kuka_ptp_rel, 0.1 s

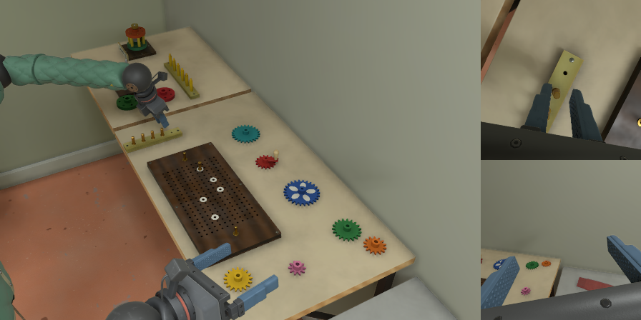R joints 45 60 0 134 -119 65 16, 650 -357 426, 93 37 -7, 37 -89 25, 110. L joints 78 84 -72 120 -104 86 60, 655 548 74, 30 13 -94, 41 -91 0, 24. Torso joints 533. Base. Camera 475 -867 1121, 23 72 -65, 95 -30 1

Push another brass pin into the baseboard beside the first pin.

; hold
